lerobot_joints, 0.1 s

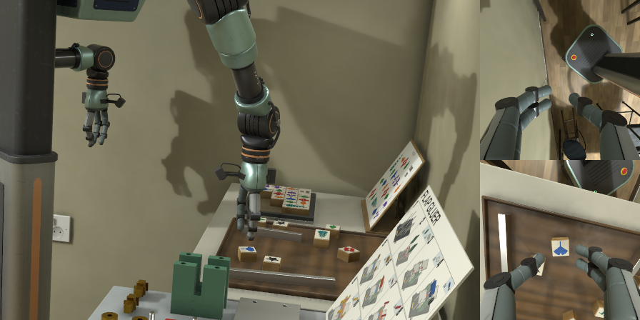R joints -57 71 106 52 -41 -35, 185 -489 75, 0 0 -100, 52 85 0, 46, tips 0 -32 145, 12 31 147, -12 31 147. L joints -36 -3 129 -3 -93 33, 220 229 119, 0 0 -100, -82 -58 0, 25, tips 0 22 145, 12 -21 146, -12 -21 146. Torso joints 894. Base. Camera -864 -1630 560, 65 73 -21, 76 -64 9
{"right_j1.pos": -57.0, "right_j2.pos": 71.2, "right_j3.pos": 105.7, "right_j4.pos": 52.4, "right_j5.pos": -40.5, "right_j6.pos": -35.2, "right_grip.pos": 37, "right_thumb_x.pos": 0.0, "right_thumb_y.pos": -32.2, "right_thumb_z.pos": 145.3, "right_index_x.pos": 11.5, "right_index_y.pos": 30.8, "right_index_z.pos": 146.9, "right_middle_x.pos": -11.5, "right_middle_y.pos": 31.1, "right_middle_z.pos": 146.6, "left_j1.pos": -36.5, "left_j2.pos": -3.4, "left_j3.pos": 129.2, "left_j4.pos": -2.9, "left_j5.pos": -92.8, "left_j6.pos": 32.9, "left_grip.pos": 20, "left_thumb_x.pos": 0.0, "left_thumb_y.pos": 22.0, "left_thumb_z.pos": 145.4, "left_index_x.pos": 11.5, "left_index_y.pos": -20.6, "left_index_z.pos": 146.3, "left_middle_x.pos": -11.5, "left_middle_y.pos": -20.6, "left_middle_z.pos": 146.3, "t1.pos": 893.6, "forward.pos": 0.0, "left.pos": 0.0, "turn_left.pos": 0.0}

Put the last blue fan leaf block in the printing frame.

{"right_j1.pos": -49.6, "right_j2.pos": 60.0, "right_j3.pos": 101.0, "right_j4.pos": 50.4, "right_j5.pos": -46.7, "right_j6.pos": -45.3, "right_grip.pos": 36, "right_thumb_x.pos": 0.0, "right_thumb_y.pos": -32.4, "right_thumb_z.pos": 145.4, "right_index_x.pos": 11.5, "right_index_y.pos": 31.0, "right_index_z.pos": 146.9, "right_middle_x.pos": -11.5, "right_middle_y.pos": 30.9, "right_middle_z.pos": 146.6, "left_j1.pos": -36.6, "left_j2.pos": -3.4, "left_j3.pos": 129.3, "left_j4.pos": -2.9, "left_j5.pos": -92.8, "left_j6.pos": 33.0, "left_grip.pos": 21, "left_thumb_x.pos": 0.0, "left_thumb_y.pos": 22.8, "left_thumb_z.pos": 144.9, "left_index_x.pos": 11.5, "left_index_y.pos": -20.7, "left_index_z.pos": 146.2, "left_middle_x.pos": -11.5, "left_middle_y.pos": -20.7, "left_middle_z.pos": 146.2, "t1.pos": 893.6, "forward.pos": 0.0, "left.pos": 0.1, "turn_left.pos": 0.0}
